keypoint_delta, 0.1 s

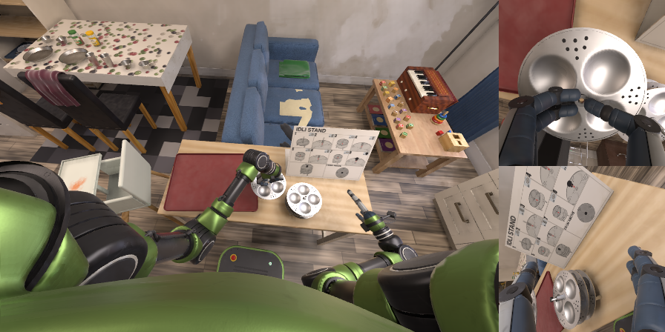R 472 795 251, -8 57 82, 55 71 -44, 126, tips 0 -75 146, 12 74 147, -12 74 147. L 92 817 366, -1 100 0, 100 1 9, 5, tips 0 12 128, 12 -10 131, -12 -12 131. Base. Camera 971, 0 87 49, 100 0 0

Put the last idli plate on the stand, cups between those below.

R500500500 L559490479497499498508500503t500488492i500511493m500511493 B500500500
